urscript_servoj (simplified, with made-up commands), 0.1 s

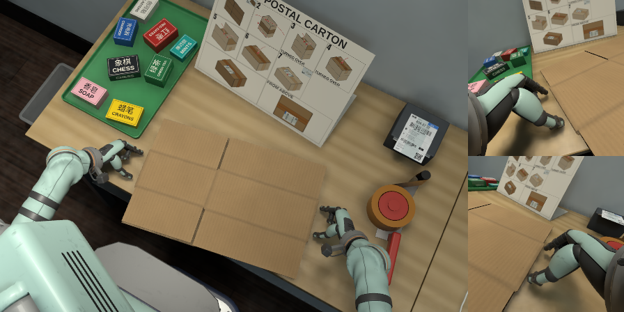R joints 19 50 -39 85 92 -35 13, 451 -236 31, -11 52 -85, 98 20 0, 38, tips 13 5 105, 13 74 108, 5 37 62. L joints -16 12 4 110 56 -61 26, 352 251 23, 10 -52 -85, -98 -20 0, 38, tips 13 -4 105, 13 -74 108, 5 -37 62. Torso joints 347. Base. Camera 90 -176 1245, 31 16 -94, 49 -87 1
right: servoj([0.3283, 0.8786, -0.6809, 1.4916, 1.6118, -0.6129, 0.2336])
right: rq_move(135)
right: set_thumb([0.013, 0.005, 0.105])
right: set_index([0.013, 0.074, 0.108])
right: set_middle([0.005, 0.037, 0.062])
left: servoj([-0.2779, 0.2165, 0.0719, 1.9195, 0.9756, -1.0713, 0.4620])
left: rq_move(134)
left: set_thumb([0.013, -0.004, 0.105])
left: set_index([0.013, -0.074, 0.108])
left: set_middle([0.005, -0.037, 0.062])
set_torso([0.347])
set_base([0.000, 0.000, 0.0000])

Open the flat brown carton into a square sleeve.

right: servoj([0.3243, 0.8787, -0.6813, 1.4944, 1.5981, -0.6077, 0.2386])
right: rq_move(142)
right: set_thumb([0.013, 0.010, 0.105])
right: set_index([0.013, 0.073, 0.108])
right: set_middle([0.005, 0.037, 0.061])
left: servoj([-0.2773, 0.2161, 0.0720, 1.9196, 0.9738, -1.0715, 0.4634])
left: rq_move(142)
left: set_thumb([0.013, -0.010, 0.105])
left: set_index([0.013, -0.072, 0.108])
left: set_middle([0.005, -0.037, 0.061])
